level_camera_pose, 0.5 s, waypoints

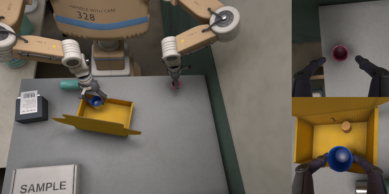R -154 855 286, 20 91 -35, -95 27 14, 45, tips 0 -30 146, 0 31 146. L 252 865 429, 32 95 1, 3 0 -100, 70, tips 0 44 146, 0 -43 147. Base. Camera 960, 9 93 35, 99 -10 0
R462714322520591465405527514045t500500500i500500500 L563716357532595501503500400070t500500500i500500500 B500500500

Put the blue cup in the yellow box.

R462730322521591464405528514030t500510497i500484496
